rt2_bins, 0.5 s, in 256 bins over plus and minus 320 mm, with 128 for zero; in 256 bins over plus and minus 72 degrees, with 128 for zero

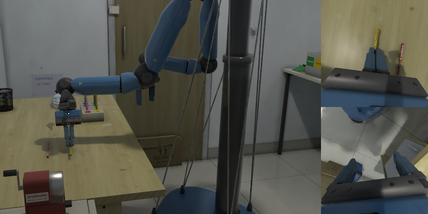R 363 -139 41, 0 0 -100, 32 95 0, 94. L 429 505 35, -29 43 -85, 84 54 -1, 6. Base. Camera -309 1665 576, 30 -91 -28, -95 -31 1

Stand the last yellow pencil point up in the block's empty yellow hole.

0 128 128 128 128 128 128 0 138 81 145 78 106 123 254 128 128 128
